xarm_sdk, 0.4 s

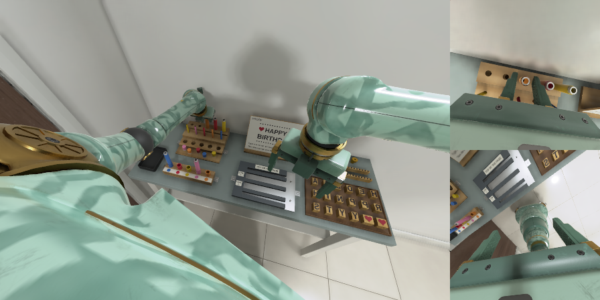R 348 25 1130, 0 0 -100, 0 -100 0, 110. L 570 505 906, 47 18 -87, 35 -93 0, 31. Base. Camera 93 45 1488, 50 36 -79, 59 -81 0
right.set_servo_cartesian([347.9, 25.4, 1130.1, 180.0, 0.0, 0.0])
right.set_gripper_position(850)
left.set_servo_cartesian([570.2, 505.2, 905.6, -179.9, -29.9, 20.7])
left.set_gripper_position(238)
base.move(0.0, 0.0, 0.0)

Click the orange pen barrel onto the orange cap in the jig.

right.set_servo_cartesian([347.7, 25.5, 1130.1, 180.0, 0.0, 0.0])
left.set_servo_cartesian([570.4, 505.1, 905.1, -180.0, -29.9, 20.8])
left.set_gripper_position(0)
base.move(0.1, 0.0, 0.0)
